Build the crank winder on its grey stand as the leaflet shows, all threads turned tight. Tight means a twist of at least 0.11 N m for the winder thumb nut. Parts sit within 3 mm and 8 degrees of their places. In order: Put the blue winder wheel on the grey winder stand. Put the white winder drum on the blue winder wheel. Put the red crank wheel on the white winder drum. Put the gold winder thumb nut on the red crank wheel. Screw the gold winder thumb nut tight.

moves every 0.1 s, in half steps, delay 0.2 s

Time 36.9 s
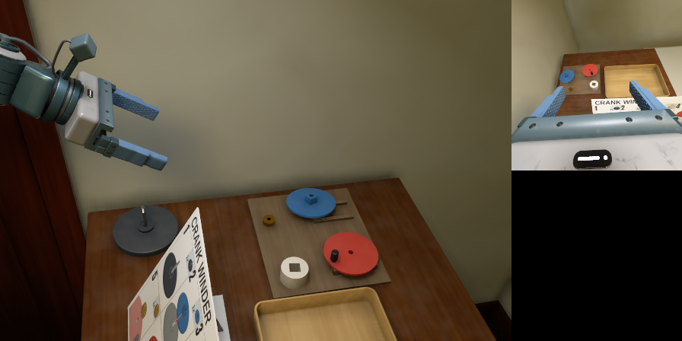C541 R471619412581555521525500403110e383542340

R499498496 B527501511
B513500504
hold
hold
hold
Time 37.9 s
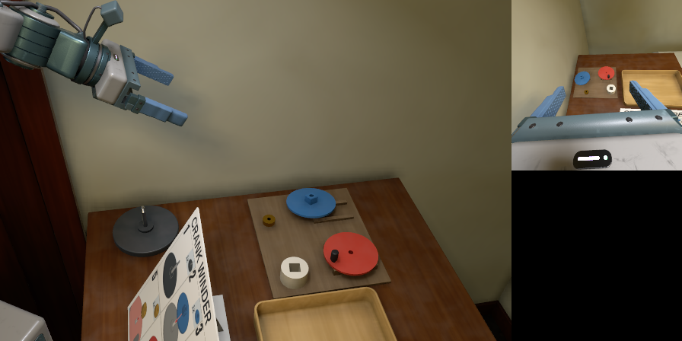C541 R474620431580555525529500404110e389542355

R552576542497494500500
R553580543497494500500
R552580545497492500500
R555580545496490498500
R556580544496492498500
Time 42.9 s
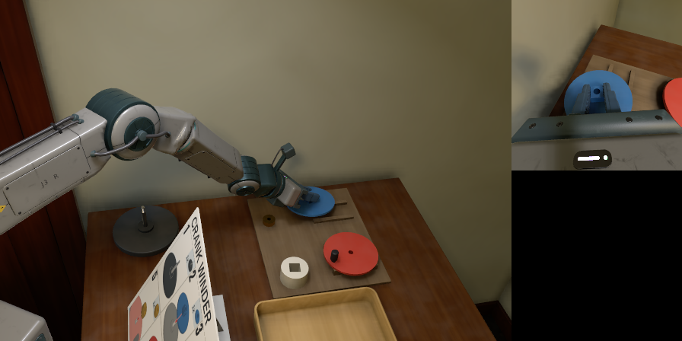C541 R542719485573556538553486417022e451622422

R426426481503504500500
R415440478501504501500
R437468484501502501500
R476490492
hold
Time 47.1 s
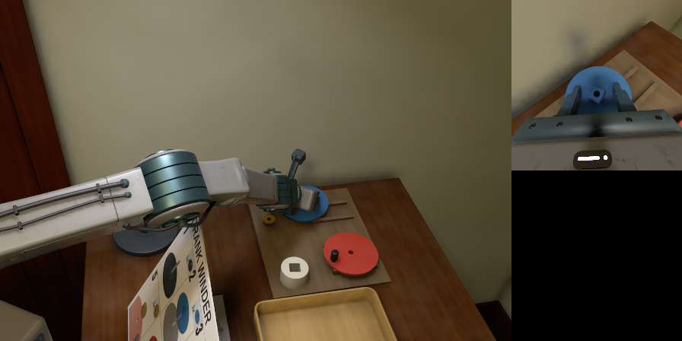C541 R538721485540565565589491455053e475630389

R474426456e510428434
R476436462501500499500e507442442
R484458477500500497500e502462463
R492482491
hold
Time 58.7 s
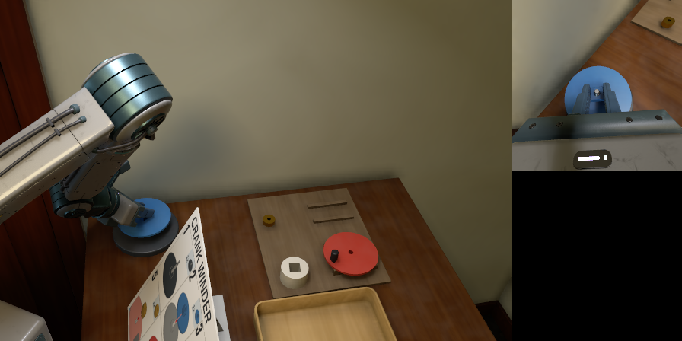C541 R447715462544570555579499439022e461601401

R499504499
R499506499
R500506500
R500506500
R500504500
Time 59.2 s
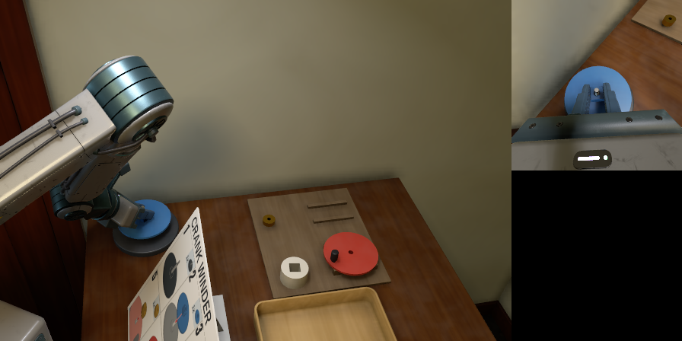C541 R447716462544570555579499439022e461602402

R500504500
R500504500
R499506499
R499506499
R500506500
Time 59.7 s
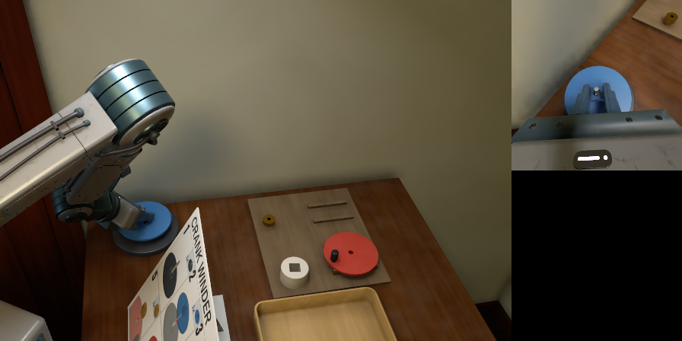C541 R447718462544570555579499439022e462604402

R500504500
R500504500
R500504500
R500506500
R500506500
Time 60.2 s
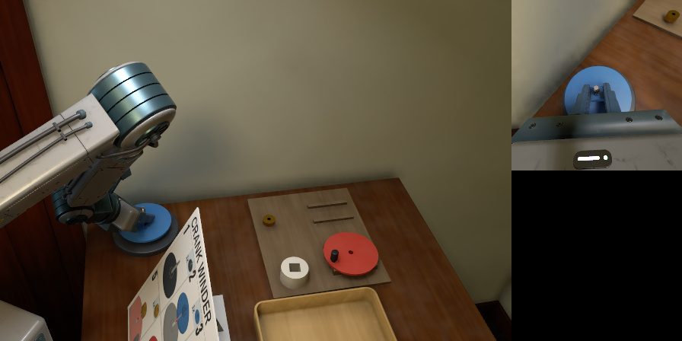C541 R447719462544570555579499439022e462605403

R500504500
R500504500
R500504500
R500504500
R500504500
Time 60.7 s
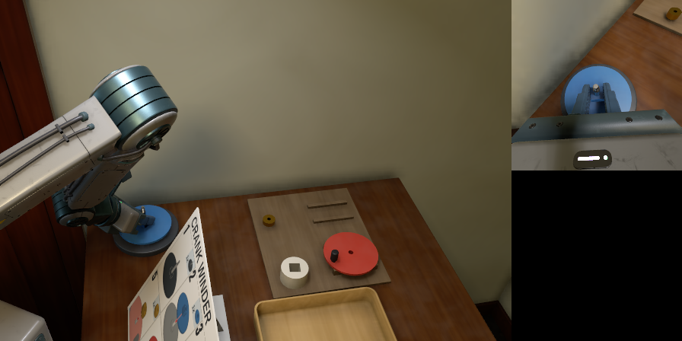C541 R447721462544571555579499439022e462607403

R500506500
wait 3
R500504500
hold
R501506501
R501506499
R500504497
R499506499
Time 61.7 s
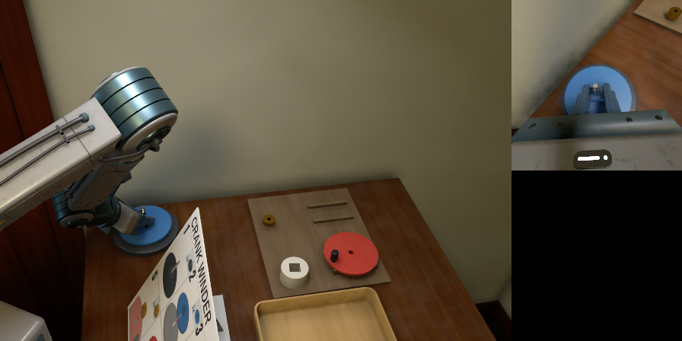C541 R447721462544570556579499439022e462607403

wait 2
R497504500
R496506501
R497506503
hold
R500504503
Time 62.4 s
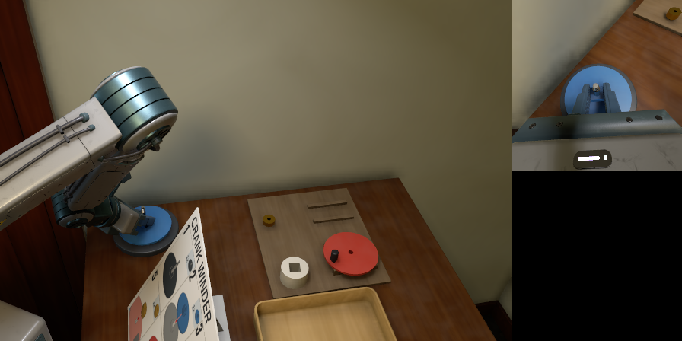C541 R447721462545570556579499438022e462607404

R501504504
R501506504
R503506503
R504504502
hold
R504506499
R506506497
R504504496500500500500
hold
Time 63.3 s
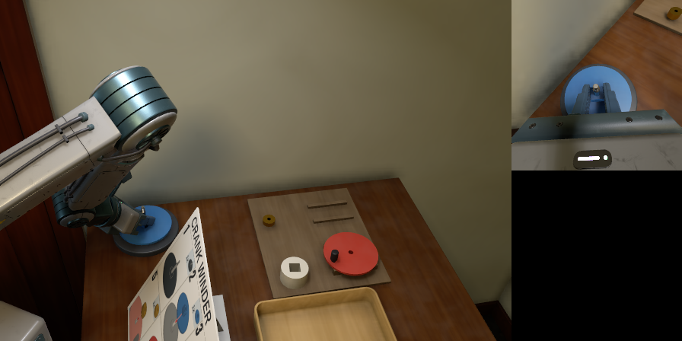C541 R447721462544570556579499439022e462607403

R503506494
R502506493
R500506492
R499506493
R497506494
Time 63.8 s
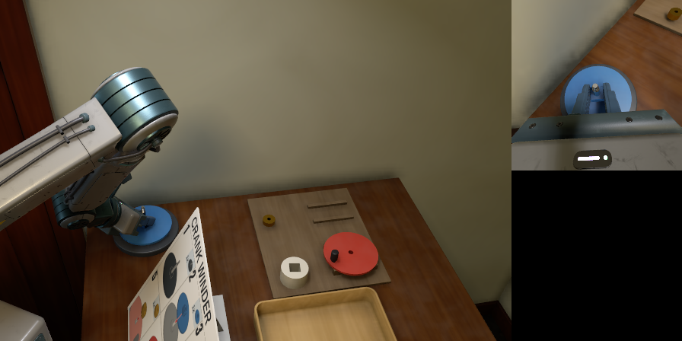C541 R447721462544570557579499439022e463607403

R495506494
R493506495
hold
R492506497
R492506500
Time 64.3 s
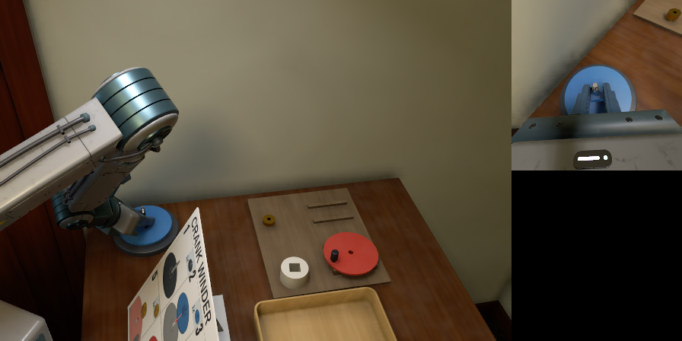C541 R447721462545569557579499439022e462607403

R490506501
R489506502
R490506504
R490506507
R491506508
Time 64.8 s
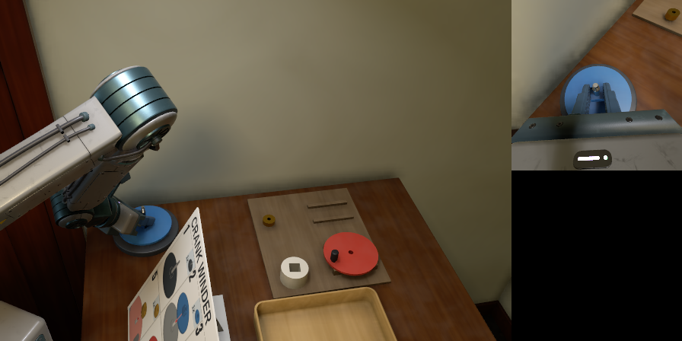C541 R447721462545570556579498438022e462607404

R491506508500498503500
R495506507
R497504506
R499504501500500503500
R501504499501502501500
R503506497
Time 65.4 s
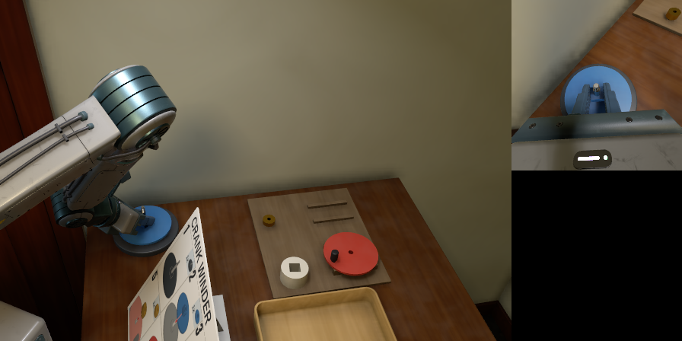C541 R447721462545570555579498438022e461607404

R504504496499502501500
R504506496499502501500
hold
R504506496
R506506495
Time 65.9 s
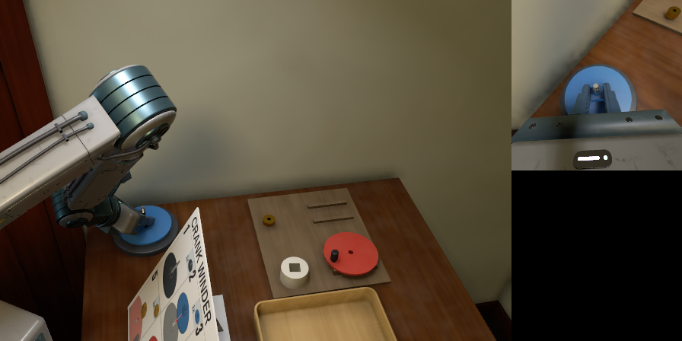C541 R447721462545570556578499438022e462607404

hold
R509506495
R510506493
hold
R510506491
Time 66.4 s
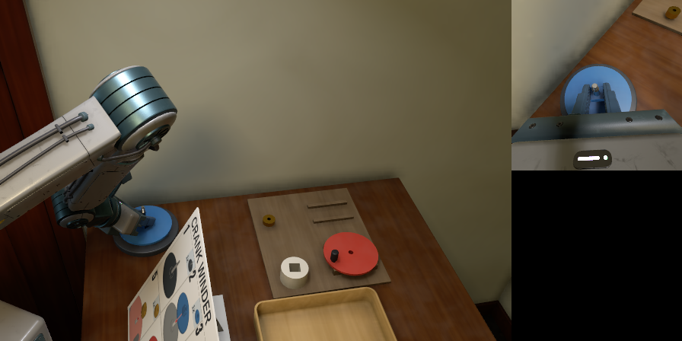C541 R447721462544570556578500438022e462607403

hold
R507506493
R501500499500500500500 B500500500
hold
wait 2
R501500499
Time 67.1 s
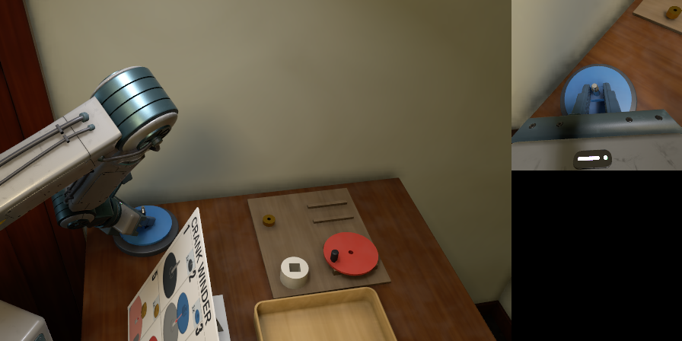C541 R447721462544570556579500438022e462607403

R501500499500500500531
hold
hold
hold
hold
hold
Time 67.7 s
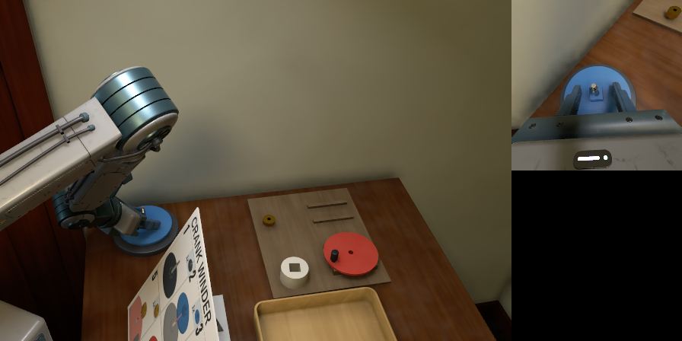C541 R447721462544570556579500438053e462607403

R495486494
R491468484
R486446472500502500500
R486436467499506501500
R506446468495514507500e485436465
R531468472492524510532e492450464
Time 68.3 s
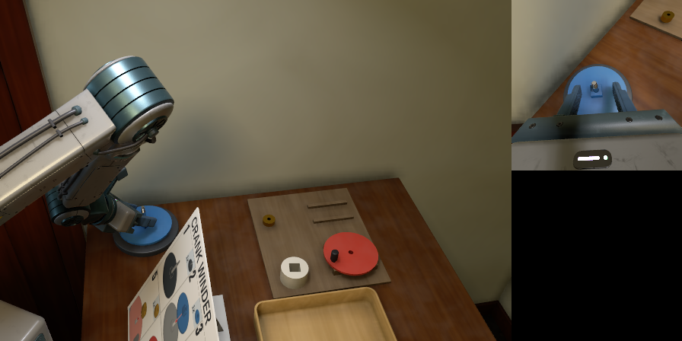C541 R445713458544570556578500438053e459596400

R554488476491532511500e496468471
R560500480491534511500
R565504482491536508500
R567506482493538507500
R567506482491538505500
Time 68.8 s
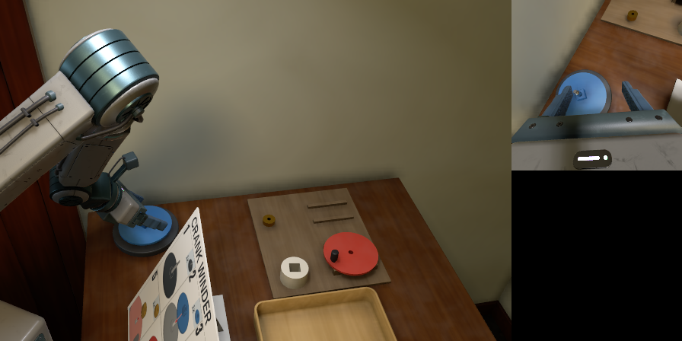C541 R456707451550577539560502420085e458587393

R567504482491538502500e501500499
R566504483493538501500
R566504480494538500500
R566504480494538497500
R565502482495538494500e508520509
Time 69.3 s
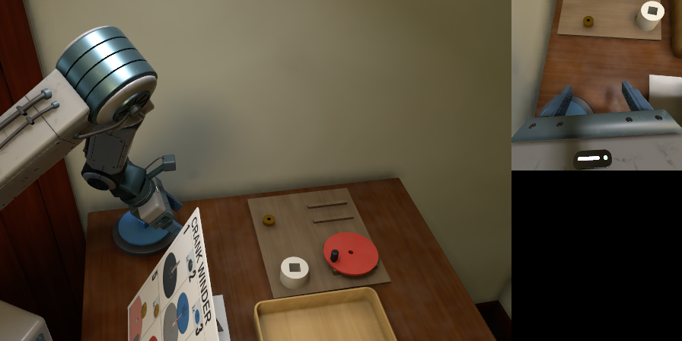C541 R476708446557581512525497403085e458588393

R566502483495538494500
R567502482495538491500
R566502480495538488500
R565502482496538487500e511532515
R566502483498536486500e511536515
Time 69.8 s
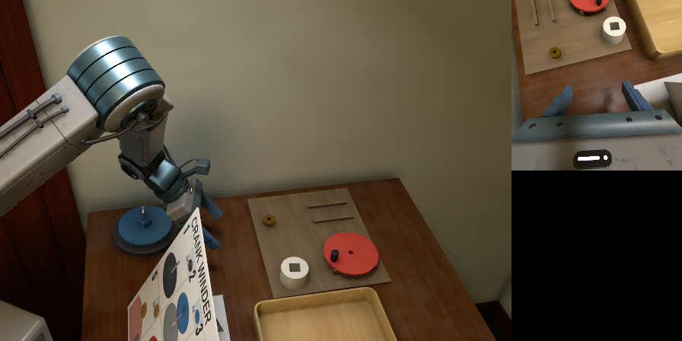C541 R492709441562578490493492401085e460594396

R567502482498534483500e510540517
R564500485497534481500
R563498483497534479500
R563500483498532477500
R560500483498528477500
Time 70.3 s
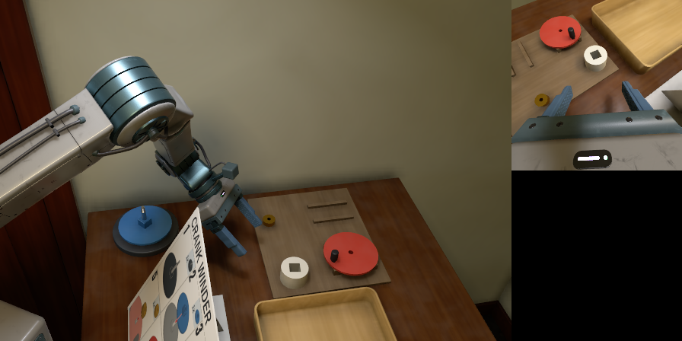C541 R509709437565568466460494409085e463604401

R546500488498520483500e505538514
R529498493499514487500e504526507
R514498495
hold
R500500500
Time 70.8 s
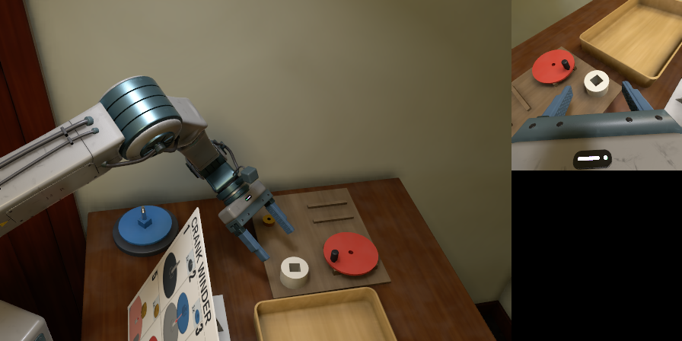C541 R521709433567557452441501419085e463612404

hold
R500502500
R507510496
R513522491
R525540483
R532552476
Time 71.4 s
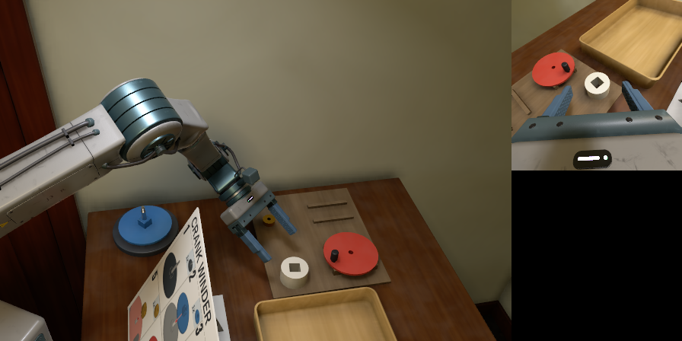C541 R522711433567557452442501419085e464614404

R532556476
R529548479e515544492
R520534487e512534492
R513522491
hold
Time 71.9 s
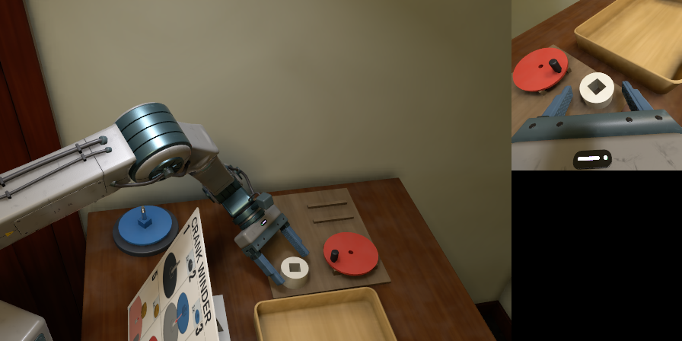C541 R530723427567557452441501419085e467625403

R501502499
hold
hold
R500500500500500500460
R500500500500500500460
R500500500500500500460
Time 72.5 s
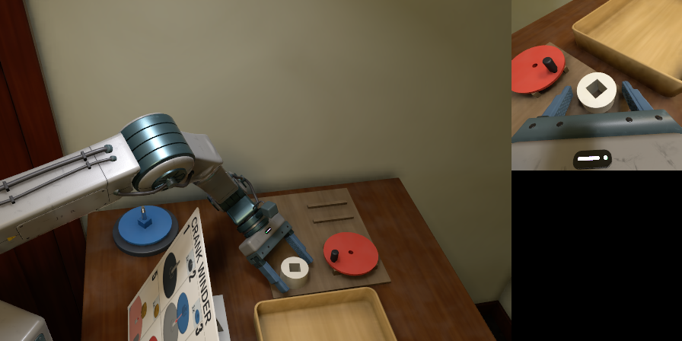C541 R531725427567557452442501419077e468626403

R500500500500500500490
R500500500500500500490
R500500500500500500490
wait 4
R496486501500498500500
R490470501500494503500
R481444503501490504500
R473424509503484506500e494414473
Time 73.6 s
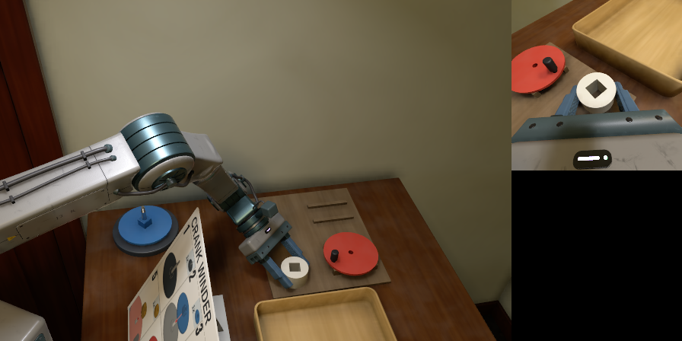C541 R531724427567557453443501418057e467622402

R456418526504476507500
R443430541504470507500
R434454558503466506500
R428476563503464506500e474456507
R413490550501464504500e477464507
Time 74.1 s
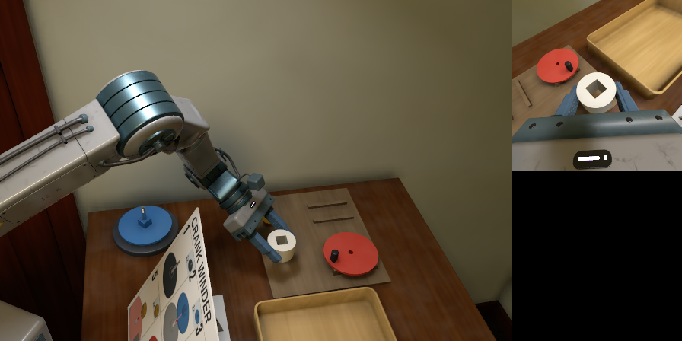C541 R520705433572562470461500408057e462600398

R400494529501464501500e474464507
R390496510501466499500e474464507
R390496495501470499500e474468507
R390496483500472497500e475474512
R389496476500474494500e477484516
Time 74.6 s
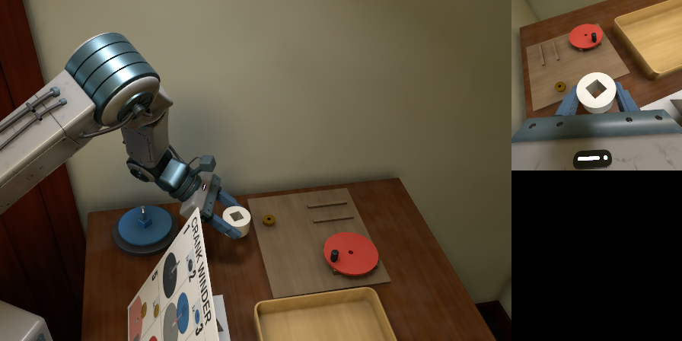C541 R494703442577563495493501400057e456590400

R389496474500476494500e478492523
R394496469500476494500e477500529
R405496470499478493500e477508534
R418498472499482493500
R441498480499488496500
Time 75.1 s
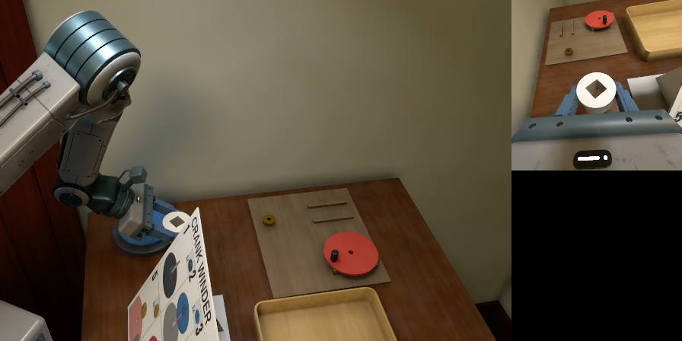C541 R465702435579559515517501401057e449588406

R464500487500494497500
R485500492
hold
hold
hold
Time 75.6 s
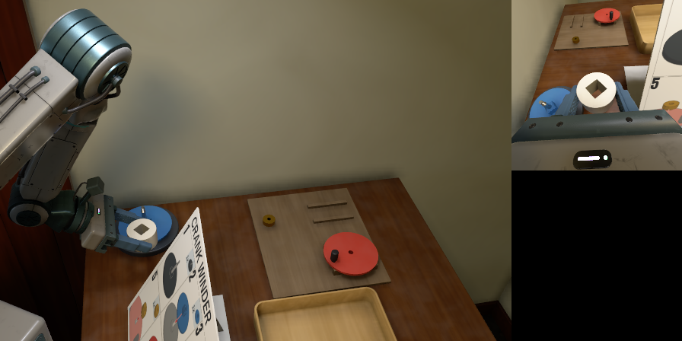C541 R454702431580557521525501403057e447591411

R496500517
R492500539
R487502569e482506522
R483502594e479512527
R481502601e476516533
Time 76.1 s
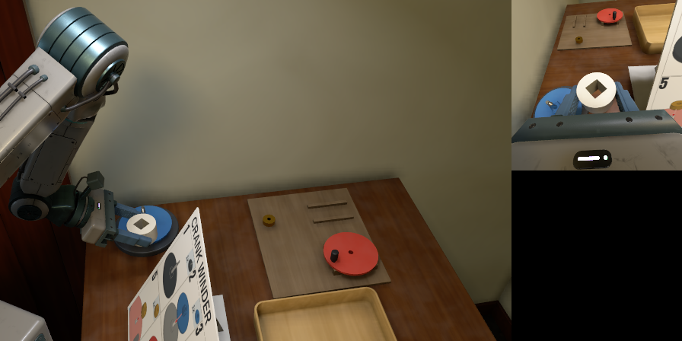C541 R452702439580557520524501403057e444591414

R481504595e477518531
R487510569e485522528
R492516542
R496520520
R498522507
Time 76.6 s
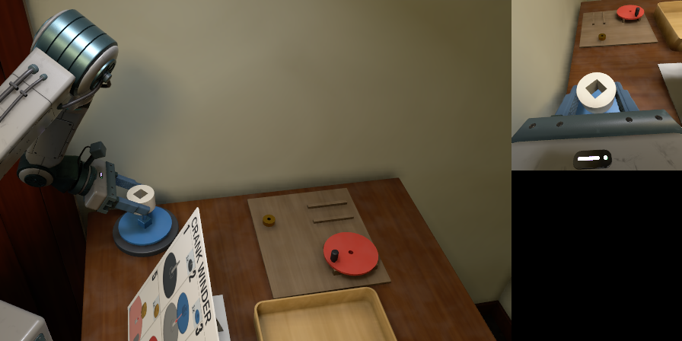C541 R448704460580557520524500403057e439596421

R500524500
R500528497
R499532499
R500530500
R500524500
